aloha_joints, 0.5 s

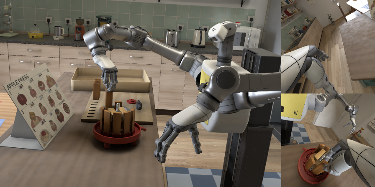R joints 105 41 -72 86 141 -76 -57, 565 40 225, -1 2 -100, -57 82 2, 6, tips 17 40 134, 25 62 136, 7 62 135, -12 47 60. L joints 75 146 -74 138 94 -51 38, 343 575 211, 0 0 -100, -94 -34 0, 104, tips 9 10 133, 25 -112 135, 6 -113 135, -11 -113 131. Torso joints 575. Camera 507 1340 625, -6 -95 -31, -100 4 6
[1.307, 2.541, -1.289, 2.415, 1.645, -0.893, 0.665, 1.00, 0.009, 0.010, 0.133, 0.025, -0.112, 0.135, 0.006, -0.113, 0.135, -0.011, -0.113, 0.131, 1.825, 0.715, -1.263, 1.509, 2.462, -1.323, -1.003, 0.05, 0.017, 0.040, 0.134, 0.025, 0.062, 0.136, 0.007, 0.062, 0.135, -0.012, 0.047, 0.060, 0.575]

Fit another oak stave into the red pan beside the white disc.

[1.307, 2.541, -1.288, 2.415, 1.645, -0.894, 0.666, 1.00, 0.009, 0.010, 0.133, 0.025, -0.112, 0.135, 0.007, -0.113, 0.135, -0.011, -0.113, 0.131, 1.796, 0.703, -1.278, 1.544, 2.431, -1.287, -0.993, 0.00, 0.016, 0.061, 0.126, 0.023, 0.050, 0.131, 0.006, 0.053, 0.130, -0.011, 0.046, 0.060, 0.575]
